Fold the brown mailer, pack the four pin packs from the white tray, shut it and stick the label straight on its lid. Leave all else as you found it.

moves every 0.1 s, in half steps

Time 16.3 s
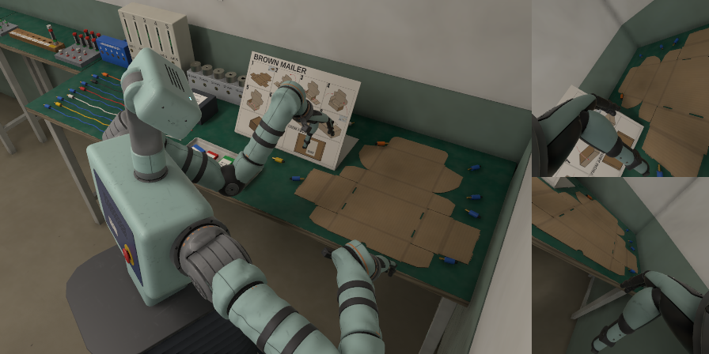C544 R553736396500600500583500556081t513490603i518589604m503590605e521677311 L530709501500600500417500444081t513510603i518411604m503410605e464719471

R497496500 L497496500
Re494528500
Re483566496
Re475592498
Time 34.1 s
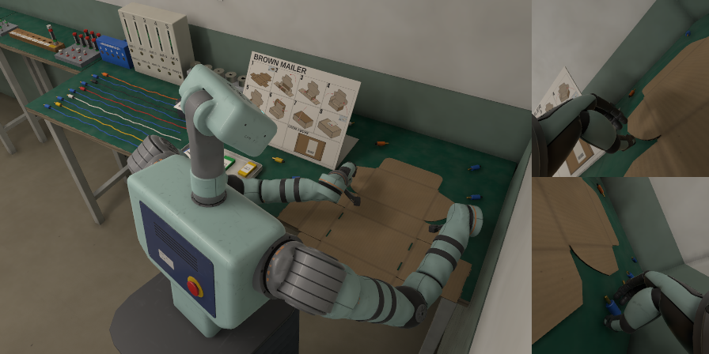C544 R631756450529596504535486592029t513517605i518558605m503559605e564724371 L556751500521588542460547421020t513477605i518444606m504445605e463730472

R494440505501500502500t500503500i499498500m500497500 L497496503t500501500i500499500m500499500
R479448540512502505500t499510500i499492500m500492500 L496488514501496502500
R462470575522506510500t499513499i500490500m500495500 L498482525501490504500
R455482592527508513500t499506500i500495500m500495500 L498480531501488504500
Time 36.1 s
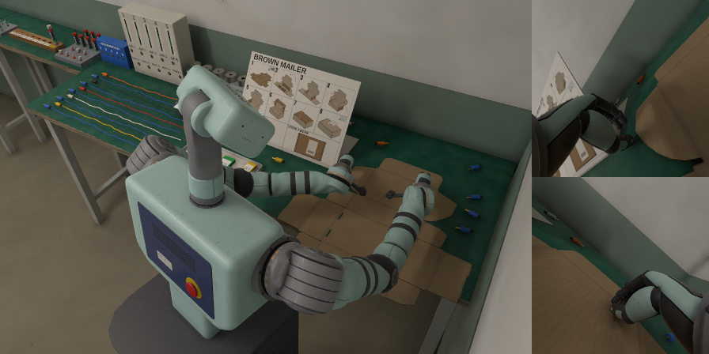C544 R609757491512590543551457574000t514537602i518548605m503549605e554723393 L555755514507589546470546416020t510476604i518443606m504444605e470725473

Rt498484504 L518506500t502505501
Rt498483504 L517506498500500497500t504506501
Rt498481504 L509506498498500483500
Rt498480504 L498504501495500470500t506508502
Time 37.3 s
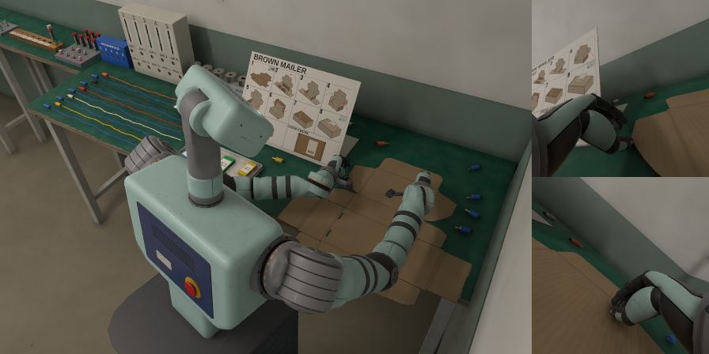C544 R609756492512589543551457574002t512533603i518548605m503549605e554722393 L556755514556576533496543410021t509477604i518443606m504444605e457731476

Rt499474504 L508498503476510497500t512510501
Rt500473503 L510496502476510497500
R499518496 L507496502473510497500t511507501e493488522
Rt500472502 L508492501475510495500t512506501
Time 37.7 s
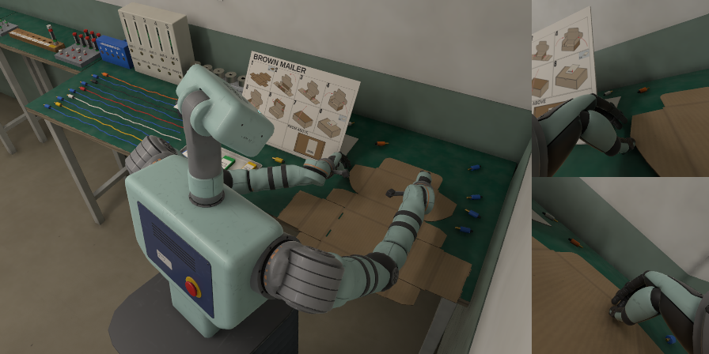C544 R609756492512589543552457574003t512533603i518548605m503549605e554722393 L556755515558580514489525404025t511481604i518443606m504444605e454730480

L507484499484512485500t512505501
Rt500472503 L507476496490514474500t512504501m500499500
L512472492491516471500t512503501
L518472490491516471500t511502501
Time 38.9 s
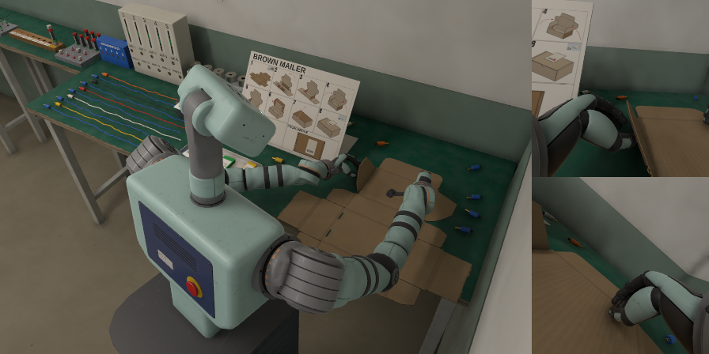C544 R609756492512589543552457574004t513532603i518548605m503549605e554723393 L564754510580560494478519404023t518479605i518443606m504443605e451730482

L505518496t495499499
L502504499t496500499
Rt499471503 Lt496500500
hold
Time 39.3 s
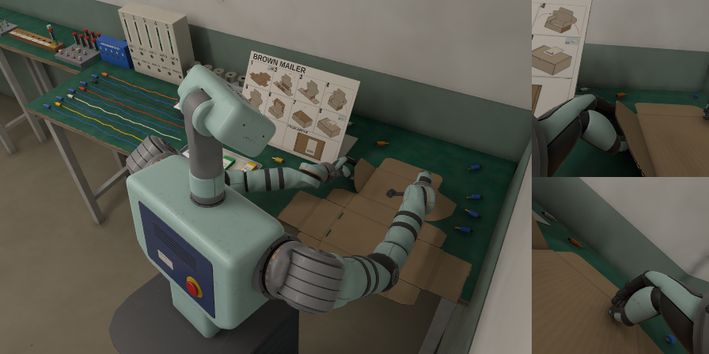C544 R609756492512589543552457574004t513532603i518548605m503549605e554723393 L565756510580560494478519404022t512478604i518443606m504443605e451731481

hold
hold
Lt501500500
L503498500
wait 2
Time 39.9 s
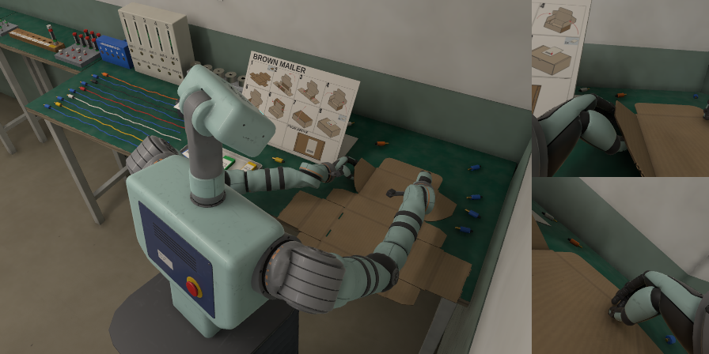C544 R609756492512589544552457574004t513532604i518548605m503549605e554723393 L565755510580560494478519404022t512478604i518443606m504443605e452730481

hold
R479488473e494524468
R460460448
R447458427 Lt501499500
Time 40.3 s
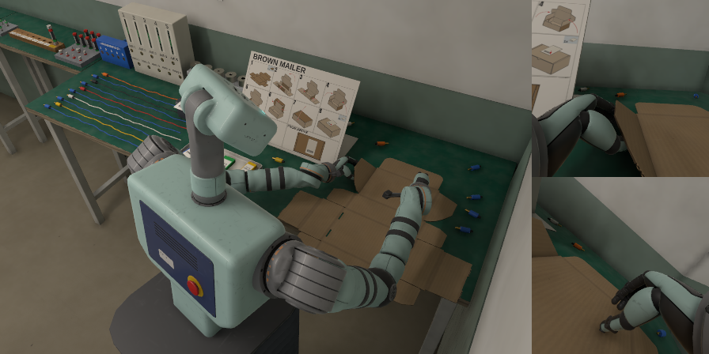C544 R603751484512590542552458575029t513507607i518548605m503549605e552728386 L565756510579560494478519404022t512478604i518443606m504443605e452730481

R441466417499498498500t500503500i500503500m500503500 L497496497
R446478425495486494500t500512499i500509500m500509500
R453486440488474489500t500509498i500514500m500514500 Lt501500500
R456492446484470488500t500499498i500517500m500516500
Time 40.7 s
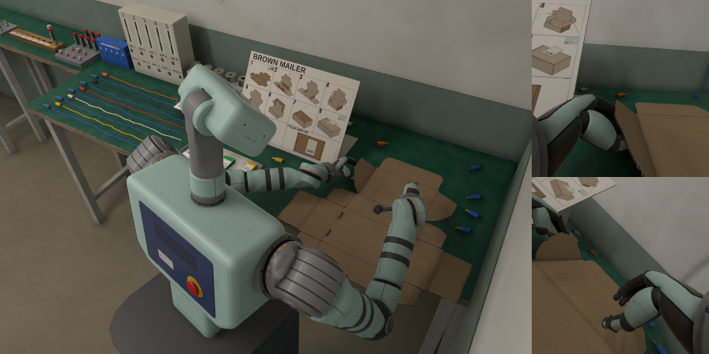C544 R592747469513591539539460582031t513515605i518559605m503559605e548736371 L565756510580560494478519404022t513477604i518443606m504443605e451730481

R455492449484470488500t500490499i500517500m500517500
R455492449483468486500
R452494449483468486500
R451498450484470488500
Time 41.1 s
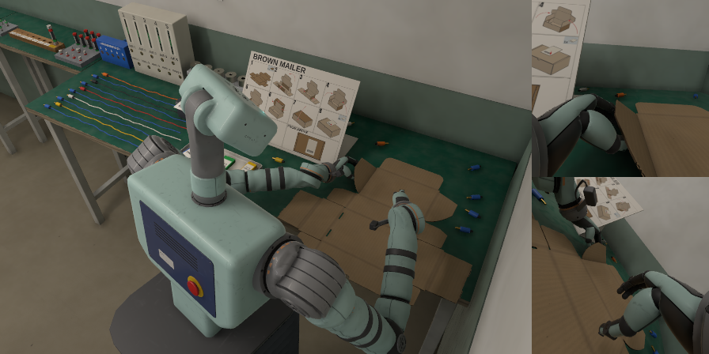C544 R582746458515594530516467593055t512506605i518573605m503573605e552736359 L565756510580560494478519404022t513478604i518443606m504443605e452730481

R451504453484470488500 Lt500501500
R449508454483468486500e511492461
R451510456483468486500e509492465
R449512457484470488500
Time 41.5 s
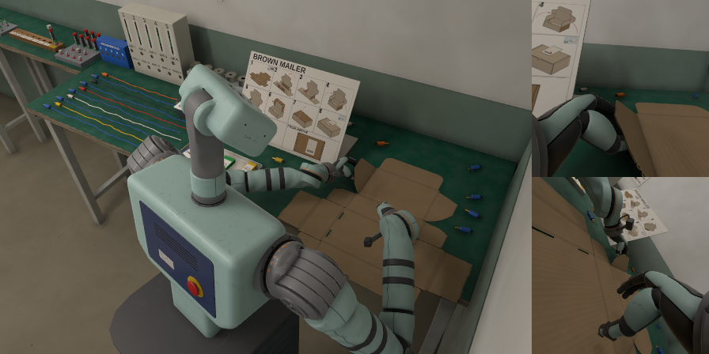C544 R572748448519595523491479597056t512505605i518573605m503574605e554734349 L565756510579560494478519404022t513478604i518443606m504443605e452731481

R448516458484470488500
R448518458483468486500
R450518461483468486500
R462518472483470486500
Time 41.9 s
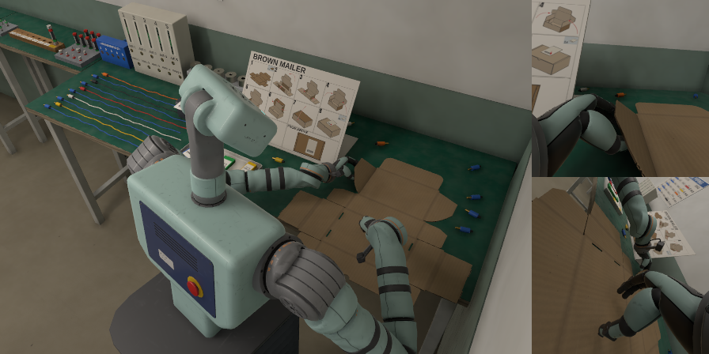C544 R561753440525595516467493594056t513505605i518573605m503574605e555732342 L565756510579560494478519404022t513478604i518443606m504443605e452731481

R478518484484472488500
R491522492489482494500
R495524497e491506502
R497516497e489510502 Lt500499500
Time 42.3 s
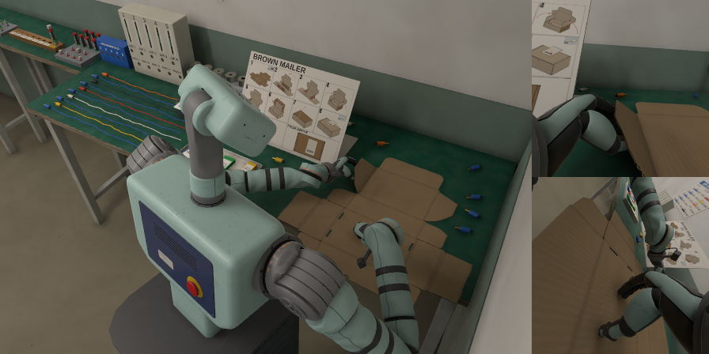C544 R559756439527595514457499590055t511505605i515573605m503574605e557730342 L565755510580560494478519404023t513478604i518443606m504443605e452730481

hold
Rt502500500i502501501
hold
Ri503502501 L502498499
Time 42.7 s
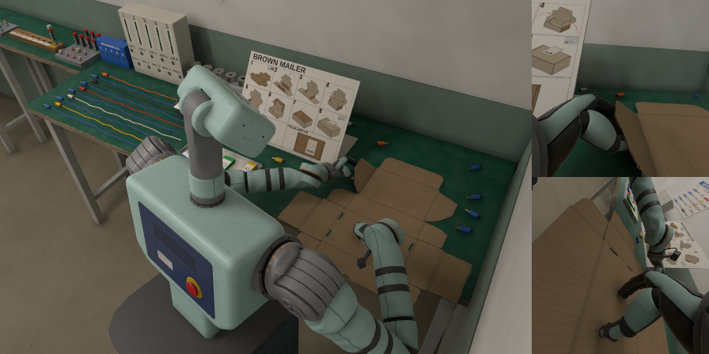C544 R559756439527595515457498590055t511505605i515572605m503574605e557731342 L565756510580560494478519404022t513478604i518443606m504443605e452730481

Rt503500500 L505498493
L511496488500502500500
Ri504503500 L517486486498502501500
R502516499496500498500t503501500 L519478486496504501500t500501500
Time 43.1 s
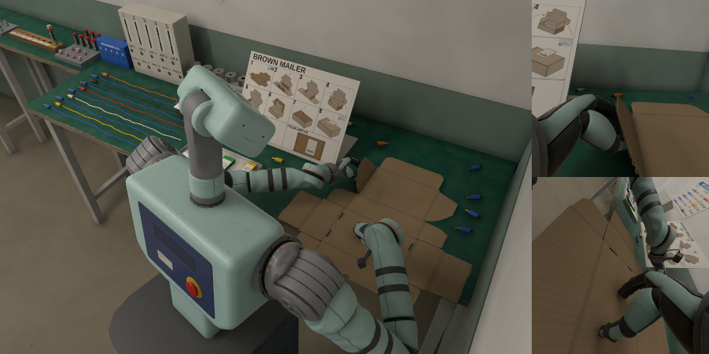C544 R559756439527595515457498590056t512504604i516572605m503574605e557731342 L567754507579561492477518404020t510476604i518443606m504443605e454730480

Rt504501500i504503500 L522468483494508500500t502502500
Ri505504501 L523458480495510497500t505506501i500498500m500498500e513480518
L516446478492516494500t507514501i500492500m500492500e501476531
L509438479486522491500t508522501i500487500m500487500e489470542
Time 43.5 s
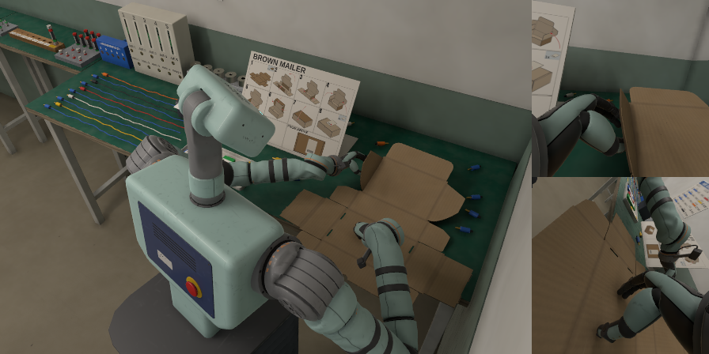C544 R559756439527595515457499590057t515503604i516571605m503574605e557731342 L570745504579558481468514406026t507477603i518438606m504438605e455726485

Rt501503500i506506500 L500446482485520492500t510528500i500486500m500486500e486470542
R499516498t500504500 L497456481486518493500t512529500
Rt499504500i506509500 L497464481488518495500t512524498
Rt499504500i506510500 L497464481488518495500t512518498
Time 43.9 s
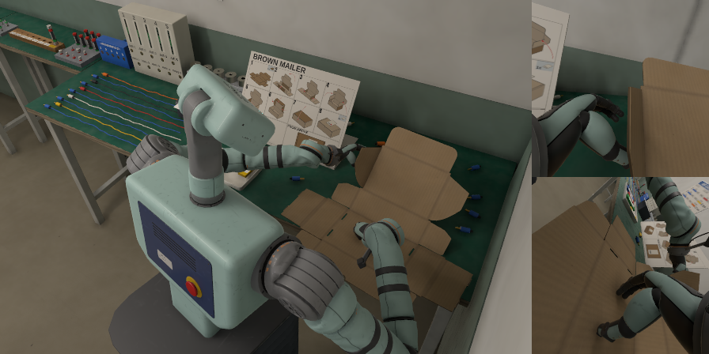C544 R559756439527595515457498590054t514505604i518569605m503574605e557731342 L569736500578552465455507411061t511500604i518427606m504427605e451720493

Ri506511500 L494468478486516496500t512513498
Rt499503501i505512500 L493470477486516496500t510507498
Ri505513500 L492472478486514496500t506502499
L489474481486512499500t503498500
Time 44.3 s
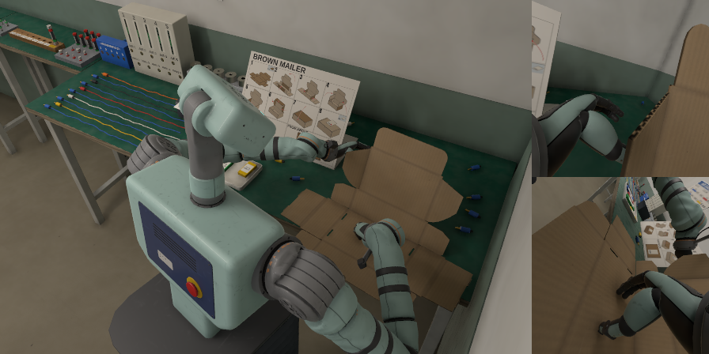C544 R560756438527595515458498591052t514507605i518570606m503574605e557731342 L568730495575546452446500416067t520506603i518427606m504426605e449715499

Rt498500500i505513499 L487478479487514501500t501496500
Ri505514499 L486484481487514501500t499496500
Rt498499500 L484484479489512499500t499497500
Rt499499500i505515499 L483492475489512499500t498498500
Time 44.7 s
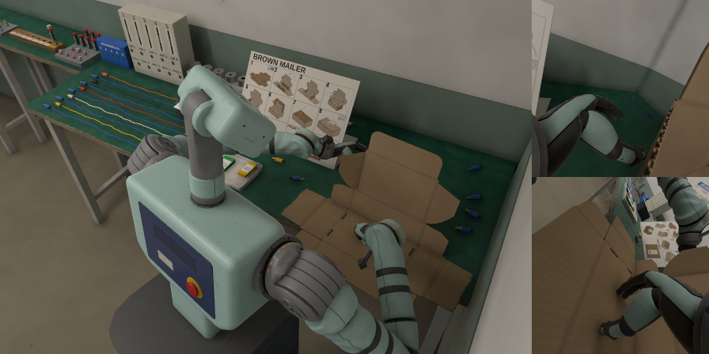C544 R560756438527595515457498590053t512507605i518571606m503574605e556731342 L565726489570541441438493422058t518498604i518427606m504426605e446710503

Rt500498500 L479522470490514504500t499499500
Ri505516498 L478554472495516507500t497500499
L480574477501512507500t496501499
Ri505516498 L481576482504508507500t495502500
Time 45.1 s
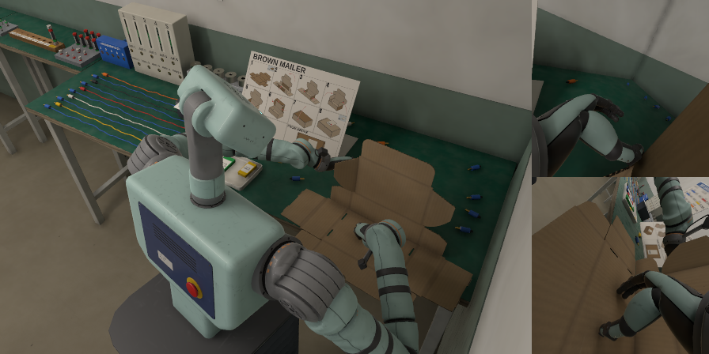C544 R560756438527595515457498590055t512505605i518573605m503574605e556731342 L560739483562543434431488428054t516494603i518427606m504426605e444710504

Ri505516498 L475550471505504506500t495502500
Rt501500500 L470520460508502503500t496502500e477534483
Ri502506500 L470510457513500502500t495502500
Rt502506500i500493501m500498500 L473514460514498501500t495502500
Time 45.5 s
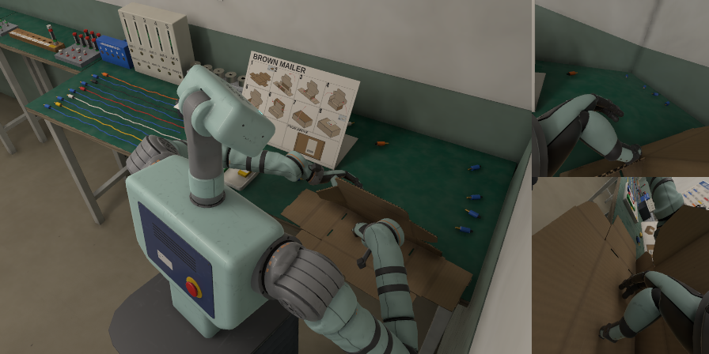C544 R559756439527595515457498590062t511504604i519583605m503574605e557731342 L554745475560549436431491428053t514492603i518427606m504426605e440717500

Rt502514500i499484501m500495500 L477516467511496498500
Rt503523498i499478500m500493499 L481520472510496496500
Rt504524497i499478500m500494499 L486526475509496498500
Rt504514498i500481500m500498499 L492526478507498499500t495508500
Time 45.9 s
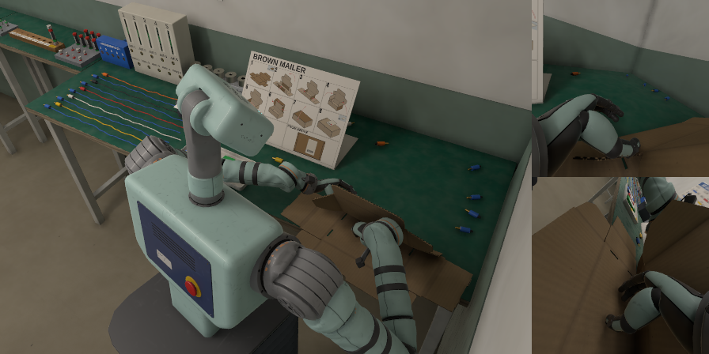C544 R558756440527595515457498590036t512523603i517577605m503567604e556731342 L549748471562551441433497426045t519484603i518427606m504426605e435725494

Rt502499500i501487500m500502500 L497522481t492512500
Rt500485502i501492501m500502501 L501512489503498500500t491504501i500501500m500503500
Rt500479502i501496501m500506501 L507494505502490496500t491504502i500504500m500505500
Rt500477501 L513476524498484491500t491504501m500505500
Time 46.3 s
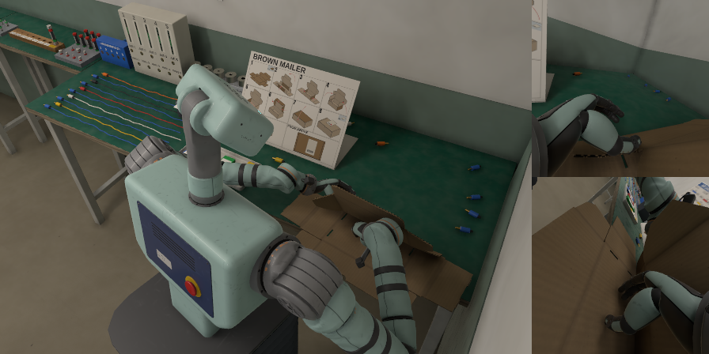C544 R558756440527595515457498590042t512519603i517577605m503570605e556731342 L549748471563551442434497425042t520483604i518428606m504429605e434727492

Rt501477500i502494501m500504500 L515474545495478491500t493503501i500504500m500505500
Rt502479499i502492501 L513484558495476494500i500504500m500505500
Rt503486499i502490501 L506502561496474498500i500504500e500514484
Rt503494499i501489500 L496518562498472504500t499497500i500502500m500501500e497516481
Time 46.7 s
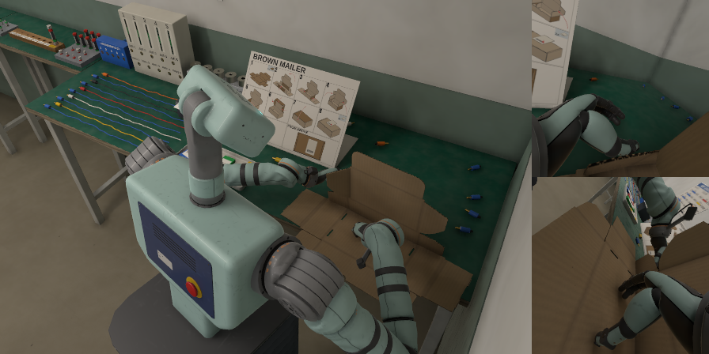C544 R559756439526595516457497590069t513495603i517579605m503573605e556731342 L552746485575547453449495414038t514485605i518434606m504435605e434729489

Rt501505501i501488501 L481528557502472514500t499501500i500502500m500501500e491514484
Rt500509501i501487500 L470530545503476521500
Rt500511501i501486501 L478518527502486514500
Rt501511501i501485501
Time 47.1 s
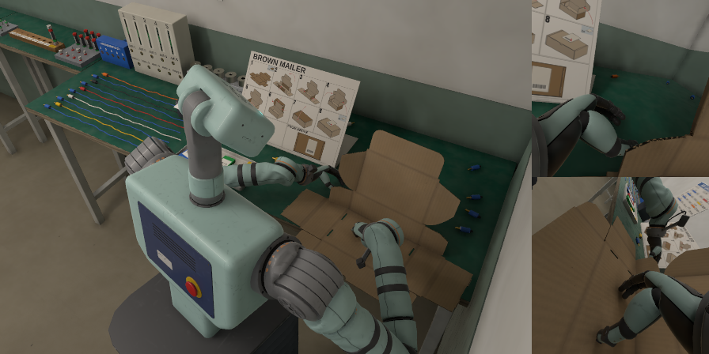C544 R559756439527595515457498590064t512500604i517579605m503573605e556731342 L547752493575555463462491408038t513486605i518435606m504436605e432731487

Rt502510500i501484500 L500500500501498502500
Rt502509500i501483500 L502500499
Ri501482500
Rt502507500i501482500 L502498499500500503500t499501500
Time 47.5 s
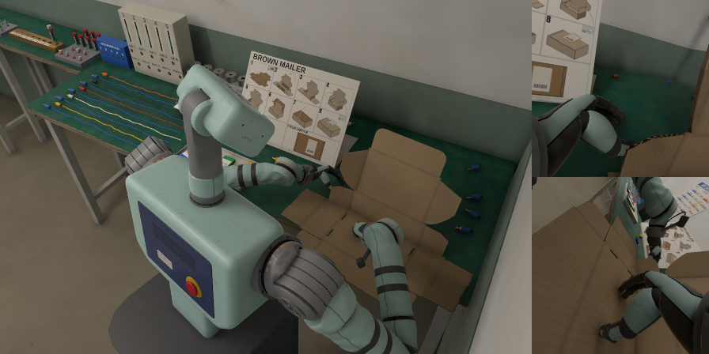C544 R559756439527595515457498590058t512505604i517577605m503573605e556731342 L547752493575556464462491408038t513486605i518435606m504436605e432731487

Rt503506501i501481500 L504502499501502510500
L508504501500504516500
Ri501481500 L508506503501504520500
L502504496502504517500t500501499
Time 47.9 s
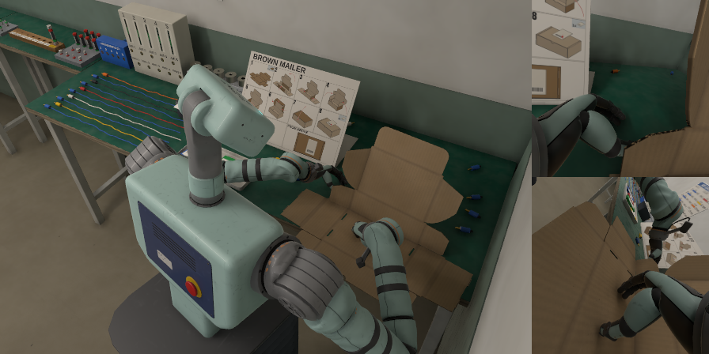C544 R559756439527595515457498590055t512506604i517575605m503573605e556731342 L548754494567564462461487409038t512486605i518435606m504436605e436728490

L484492469497502503500
Ri501482499 L470482444494500490500
L479486436494500484500
Rt503504500 L500492436493500482500e488528462
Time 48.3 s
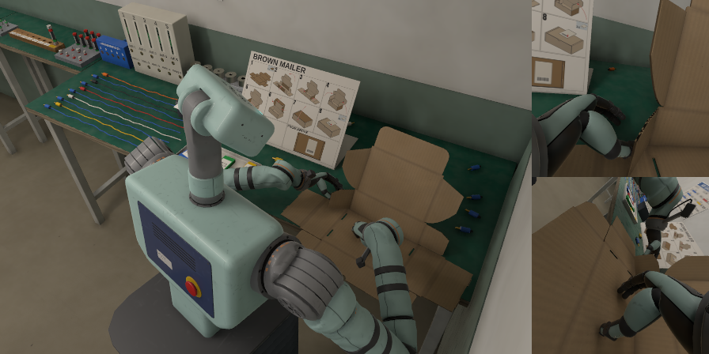C544 R559756439527595515457498590055t512506605i517574605m503573605e556731342 L544751484570559460460486409038t512486604i518435606m504436605e431733485

L519498443491500484500
Rt503503500 L533502453493500485500t500499501i500503500m500502500
L536502466494500487500t501497500i500504499m500502499
Rt504502500 L536500477495500488500t501487498i500509498m500505498
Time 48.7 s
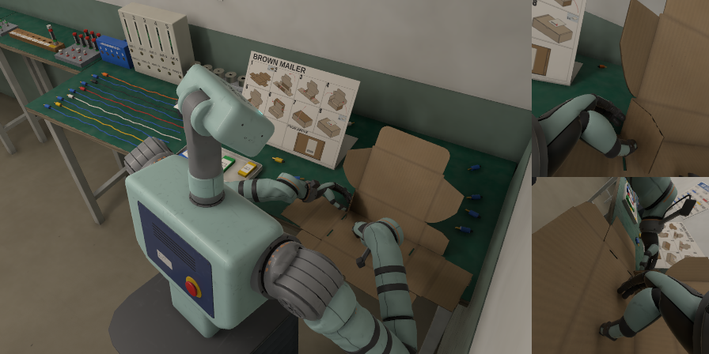C544 R559756439527595515457498590054t512507604i517572605m503573605e556731342 L550751473577547457458485410033t512483604i517437605m504438605e434737477

L532500485t502477494i500515496m500509497
Rt503501500i502486499 L529500488t502484497i500513498m500506499
L522498492500502497500t502488497i500512498m500506500
Rt502501501i502488500 L516498494t501492498i499510498m500506500
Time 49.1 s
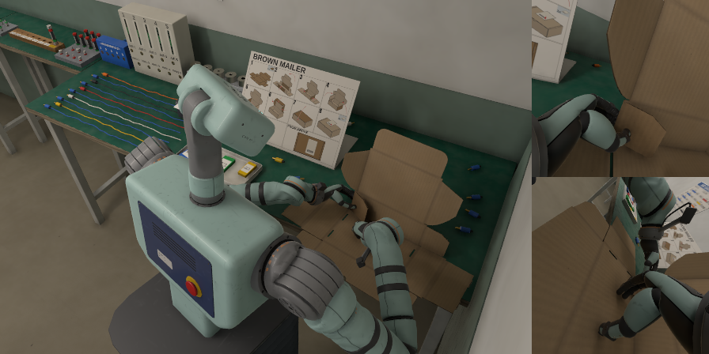C544 R559756440527595515457498590053t513506604i518570605m503573605e556731342 L556752472578545456457486411007t513466600i518447604m504445604e438738475

L513498494500502500500t501492497i499510497m500506499
Ri502489500 L510498494t502491497i500511497m500506499
Ri502490500 Lt502492497i500511496m500506498
Rt502500500i502491500 L509496495500506500500t502490497i500512496m500506499
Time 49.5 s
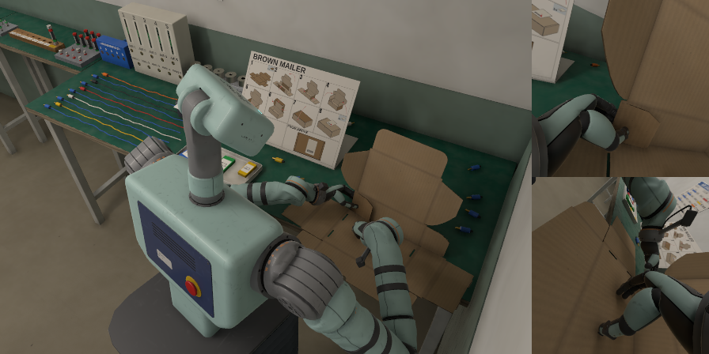C544 R559756440527595515457498590053t513506605i518570606m503573605e556731342 L557752472577545455456486411001t512463600i517451603m504449603e440738475

Ri502492500 L513496494501518502500t503489495i499513495m500506498e511472543
Ri502493500 L513496494501524502500t503487494i499514495m500507498e513462558
Ri502495500 L509496498500516500500t503485493i500515494m500508497e509474537
Rt500502500i502496500 Lt503484493i500516493e506490513
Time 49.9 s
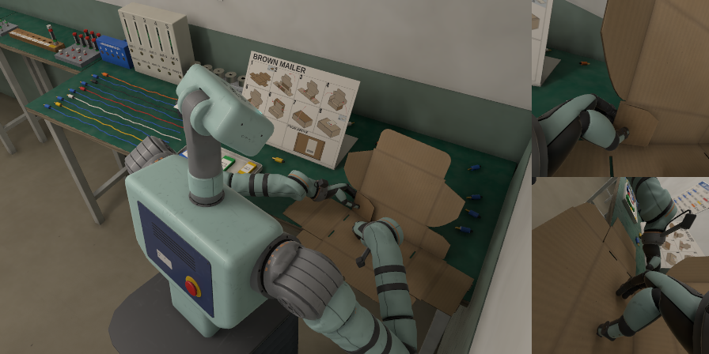C544 R559756439527595515457498590054t514504605i518568605m503573605e557731342 L558752471571545446446486417000t512464601i518451604m503451604e441732484

Ri502498500 Lt504482492i500517493
Ri502499500 Lt504481491i500518493m501508497
Rt499502499i502499500 Lt504480490i501519492
Ri503500500
R503512495i503501501 Lt504479488i501520490m501510495
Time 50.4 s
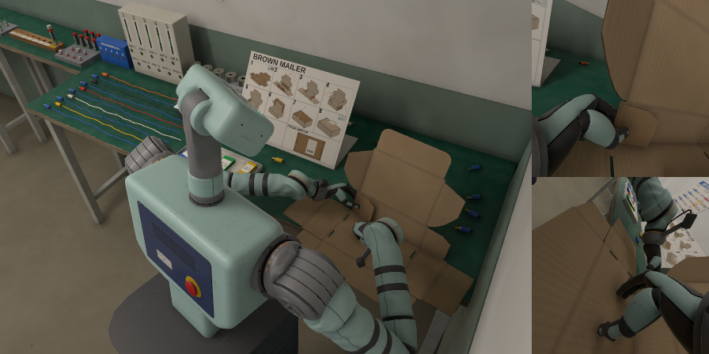C544 R559756439527595515457498590053t514505604i517569605m503573605e557731342 L558751471571545446446486417000t512463601i517451605m503451604e441732484

R503494495t499501500i503502501 L503496497500500500500t504478487i499521489
R503474495t499500500i503503501 L498496501
R500456497t499499500i501503500 Lt504476486i500522489
R497452500i498503500 L493496501500498500500t502482491i500517492m500507496
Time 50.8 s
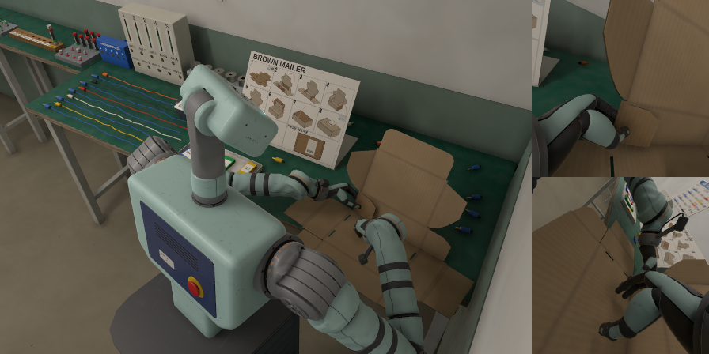C544 R560751438527595513457500590054t513506604i521571606m503573605e560728343 L559751471571545446446486417000t513463601i517452604m504452604e441732484

R497472500 L483496504500494500500t502484492i500516493m500507497
L474498510500490500500
R497496500 L468498512500486500500
L464498510500486500500t501480489i496517491m501507496
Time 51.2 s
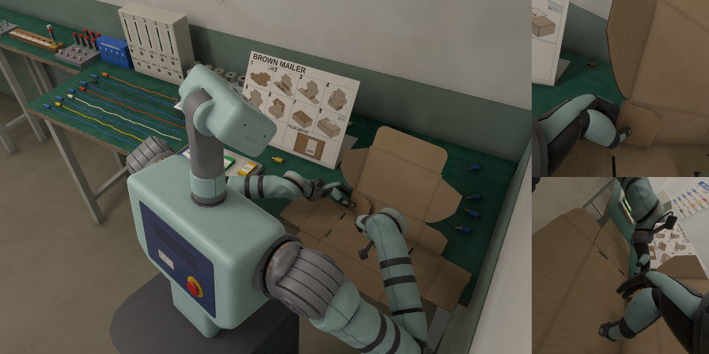C544 R560748439528595513457500590055t512506604i518573606m503573605e562727344 L554751473575545451452485413000t515464602i523453605m503452604e436735481

L464498510502486499500t501476486i494518490m501508495
L468498509502488499500t502473483i496521488m500510494
L478498506500490500500t503474484i500522488m500509495
L487498503500494500500t501481490i500518491m500507497
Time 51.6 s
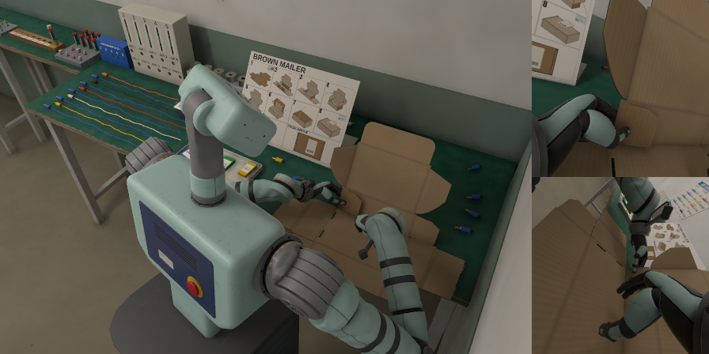C544 R560748439528595513457500590055t512506604i518573606m503573605e562727344 L547751476579545458460486409000t514463601i518452605m503453604e430738476

Lt500484492i499516492m501505497
Li499516493
hold
Lt500482491i499517492m501506497
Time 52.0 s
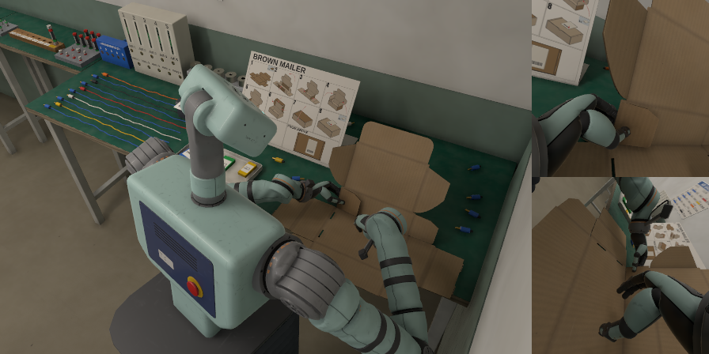C544 R560748439528595513457500590055t512506604i518573606m503573605e562727344 L547751476579545459461486409000t513464601i516451605m503452604e429739476

Lt500484492
R499498498
L496498498
hold
hold
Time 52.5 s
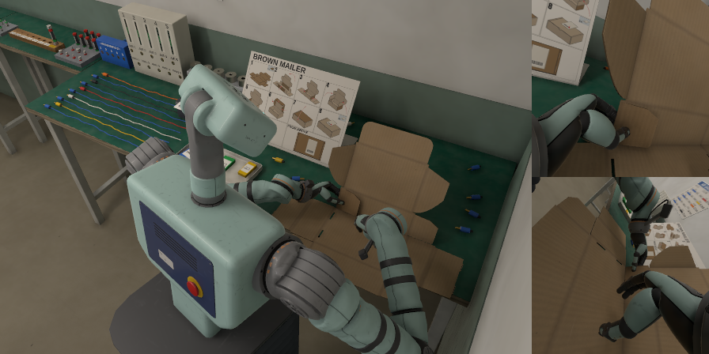C544 R560748439528595513457500590055t512506604i518573606m503573605e562727344 L547751476579545459461486409000t513464601i515451605m504452604e429739476

L499496498
Re482516507
Re461536516
Re449544521
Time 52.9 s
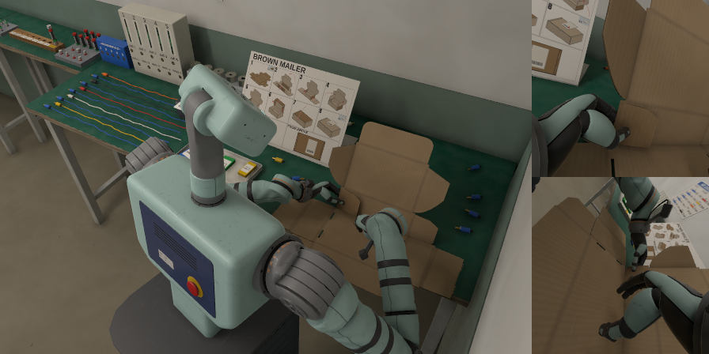C544 R560748439527595513457500590055t512506604i518573606m503573605e557731345 L547751476579545459461486409000t513464601i515451605m504452604e429739476

Re446542526
Re460528521
Lt499484492
hold
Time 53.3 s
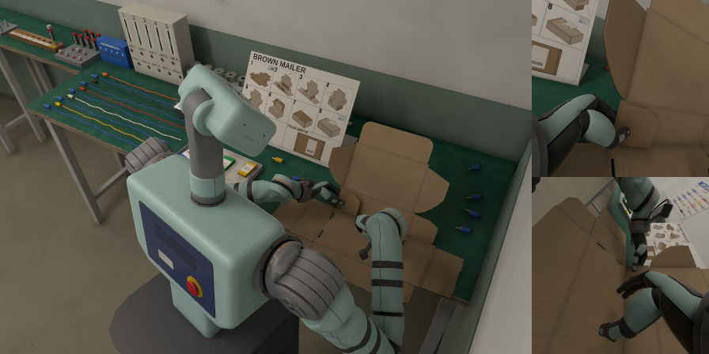C544 R560748439528595513457500590055t512506604i518573606m503573605e549737349 L547751476579545459461486409000t513464601i515451605m504452604e429739476

hold
R537490484503510500500t500505500i499498499m500496500 L487496506500498500500e491494511
R574484470504522502500t500511500i499492499m500491500 L475496517e476492515
R586484465504526502500t500513500i500488500m500488500 L463496524e466492516
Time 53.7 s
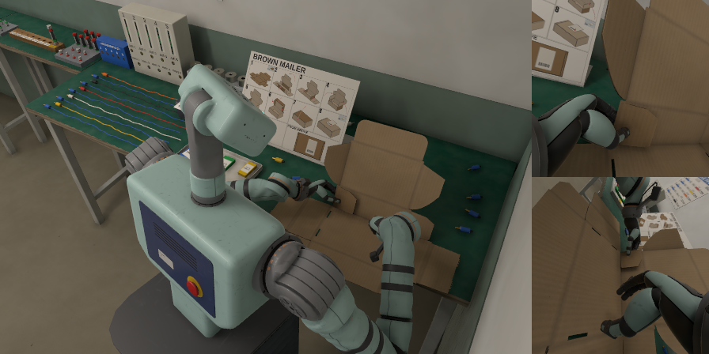C544 R570746434528595512467498594043t512512604i517568605m503567605e551735346 L543751478580545460462486409000t512464601i515451605m504452604e427738477

R589484468504526502500t500504500i500497500m500499500 L454496529500498500500e456490517
R591486476503526500500t501515497i500490499m500496499 L450498533t500481490i501520490m500507497e453486517
R592488486504526499500t500502500i500496500m500496500 L451498535500498500500t501478488i501522489m500508496e453484517
R593490494506526500500i500496500m500496500 L454498529500498500500t502475485i500523487m500509495e458484516
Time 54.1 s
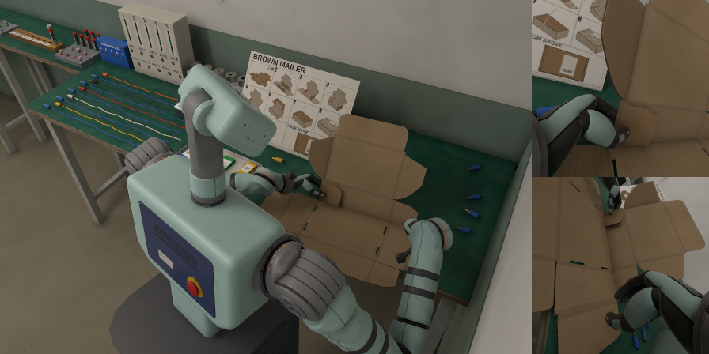C544 R591744430528595510486494599026t513522603i518560605m503562605e554733343 L533751486580546461464485408000t513464602i517452605m504453604e416735481

R595490502506528500500t500500501i500498500m500499500 L460498524500498500500e464484513
R593492512504528499500t502516496i500489498m500496499 L472498519t501473484i498524487m500510495e474488510
R589494526504526499500t500502500i500498500m500499500 L482498513e484492506
R584498541503526500500t500495501i500503501 L490498506e493496504
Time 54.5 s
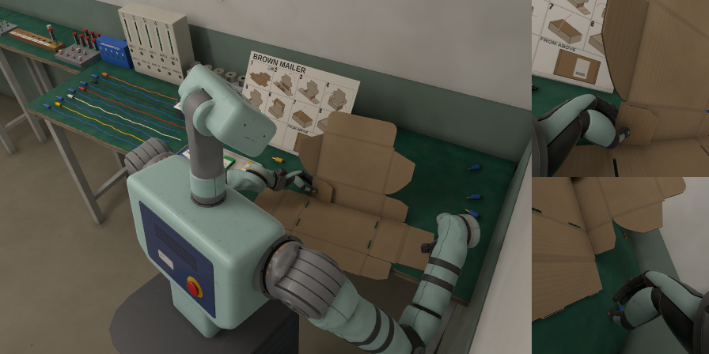C544 R612743434529596507506491599017t513527603i518555604m503559605e560730351 L527751490580546462464485408000t513464602i518452605m502453604e410733483

R577500555504526499500 L496496501e498498501
R571504563504526499500 Le501498502
R565506563504526499500
R548506551504526499500i500501500
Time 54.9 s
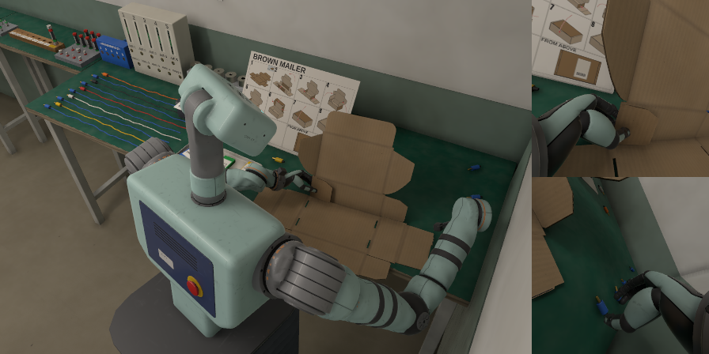C544 R628745446528596504526488596027t513520604i518559606m503560605e565724367 L527751490580546462465485408000t512464602i518453605m502453604e410732483

R529504536504524499500
R513500518503516497500
hold
hold
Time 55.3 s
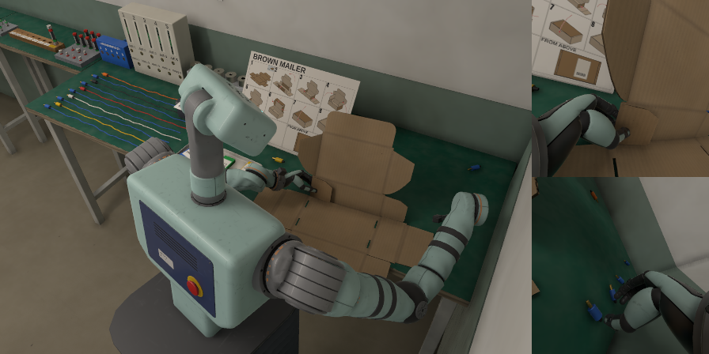C544 R631746450529596503535487593028t513519604i518560605m503560605e565722373 L527751490580546462464485408000t512464602i518453605m502453604e410732483

hold
R498524501502500499500
R498550501
R497546500
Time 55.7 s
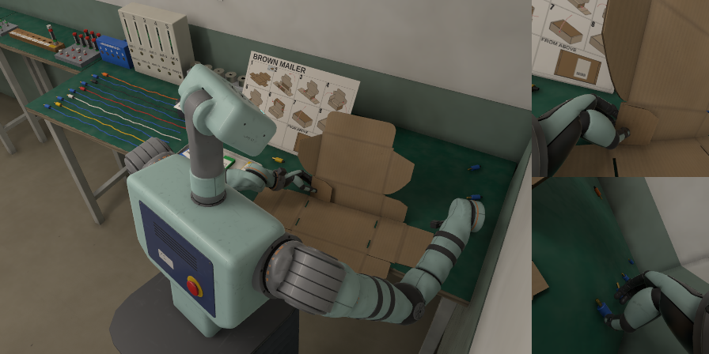C544 R631752450529596503535486593028t513519604i518560605m503560605e564724373 L527751490580546462464485408000t512464602i518453605m502453604e410732483

R497530500
R499514498
hold
hold
Rt500502501i500497500m500498501
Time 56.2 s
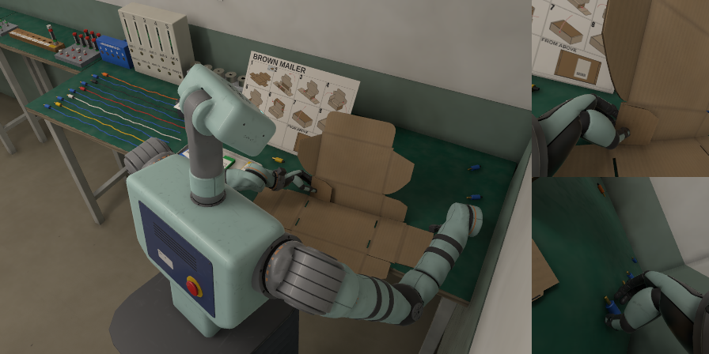C544 R631756450529596503535486593027t513520604i518560605m503560605e563724373 L527751490580546462464485408000t512464602i518453605m502453604e410732483

Rt500504501i500494500m500496501
Rt500505500m500495500
R499500498t500506500i500494500m500494500
Rt500507500i500494500m500494500
